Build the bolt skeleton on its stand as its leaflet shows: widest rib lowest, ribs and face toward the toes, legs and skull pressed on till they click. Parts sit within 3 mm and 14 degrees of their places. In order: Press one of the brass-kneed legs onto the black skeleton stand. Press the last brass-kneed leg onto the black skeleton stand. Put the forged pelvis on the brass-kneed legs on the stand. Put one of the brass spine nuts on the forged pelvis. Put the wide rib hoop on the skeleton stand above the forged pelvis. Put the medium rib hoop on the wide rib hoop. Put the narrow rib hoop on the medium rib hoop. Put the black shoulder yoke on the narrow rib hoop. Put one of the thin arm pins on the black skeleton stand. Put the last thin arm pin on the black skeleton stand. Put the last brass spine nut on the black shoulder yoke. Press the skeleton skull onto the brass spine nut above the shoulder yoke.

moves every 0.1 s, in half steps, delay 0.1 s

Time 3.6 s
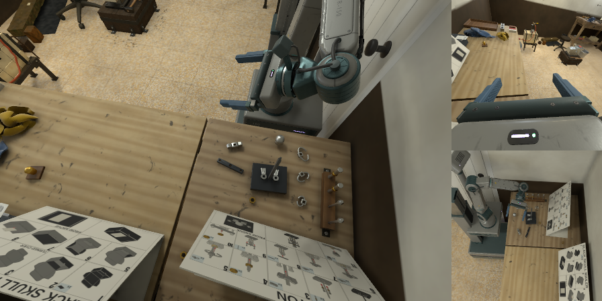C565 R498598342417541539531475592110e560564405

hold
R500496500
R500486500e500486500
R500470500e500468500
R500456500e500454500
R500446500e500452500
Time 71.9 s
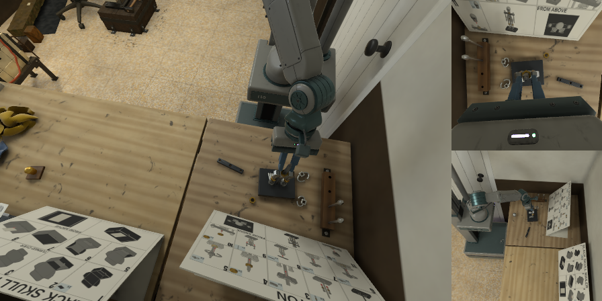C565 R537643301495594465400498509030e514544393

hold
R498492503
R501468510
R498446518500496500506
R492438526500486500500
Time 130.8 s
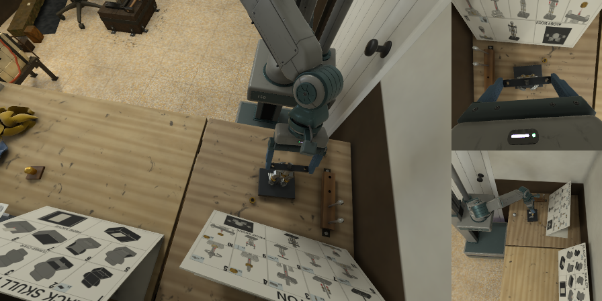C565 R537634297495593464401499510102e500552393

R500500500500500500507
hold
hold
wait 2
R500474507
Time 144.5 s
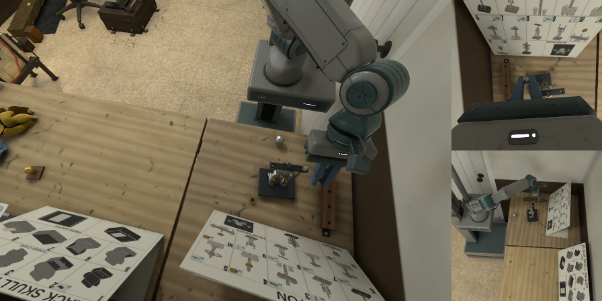C565 R544616286493593464401498514012e509549386

R412446557501494498500
R419452555
R437478542502496501500
R458502528
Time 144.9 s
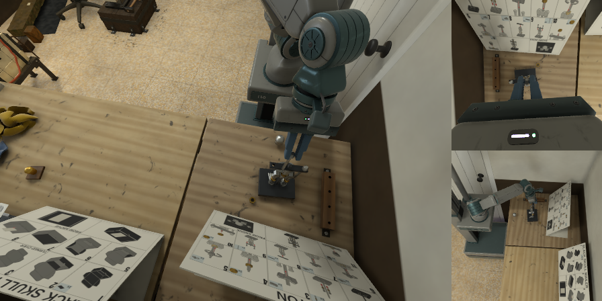C565 R528607297495593464401499511012e502549401

R481512511
hold
hold
hold
R500500500
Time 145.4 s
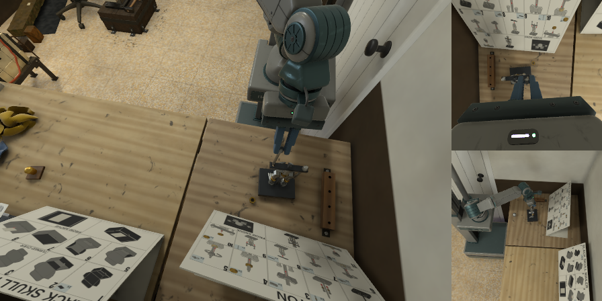C565 R526608299495593465401498510012e500550403

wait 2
R500506500
R502512501501498498500
R502516501
R500514500
R500508500
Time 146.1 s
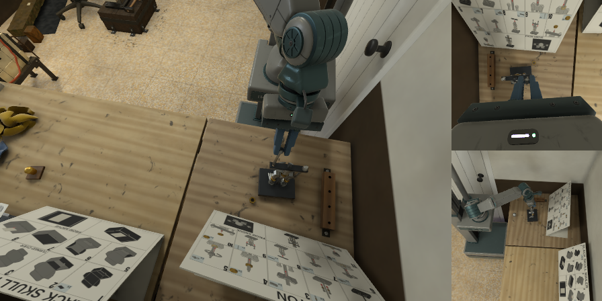C565 R526611299496594465400499510012e500550402

hold
R500500500
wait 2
R500518500
R500536500
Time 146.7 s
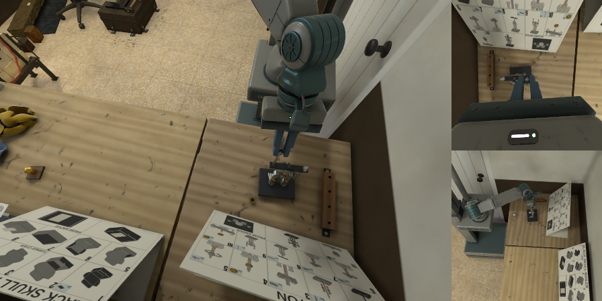C565 R526611299496594465400499510012e499551402

R500548500
R500548500
R500546500
R501546498
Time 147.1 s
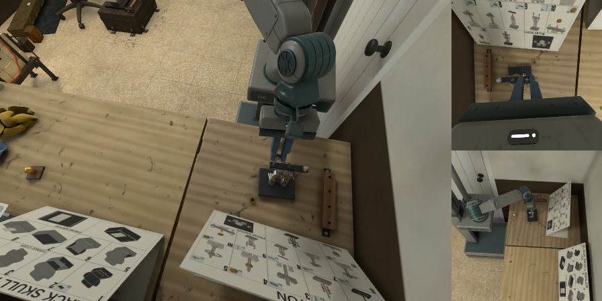C565 R526621299496594465400499509012e498552400

R500546500
R500544500
R500534500
R502524501
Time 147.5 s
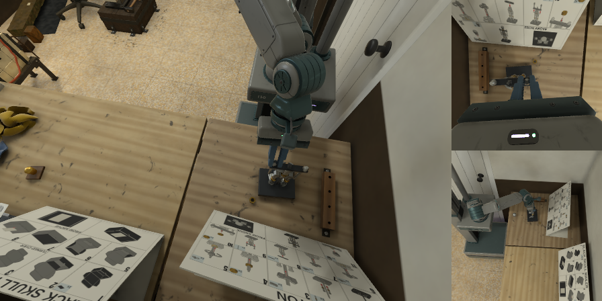C565 R526630299496594465400499509012e497553398

R500512500
R500504500
R500500500
hold
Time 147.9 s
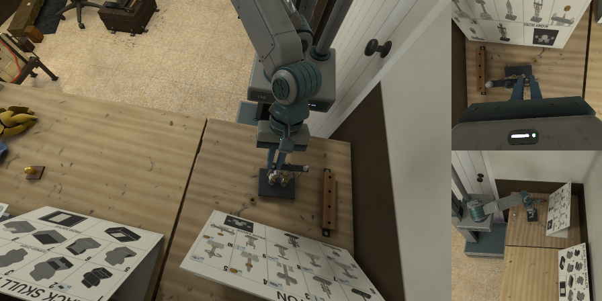C565 R526632299496594465400499509012e497553398

hold
R500500500500500500514
R500500500500500500509
hold
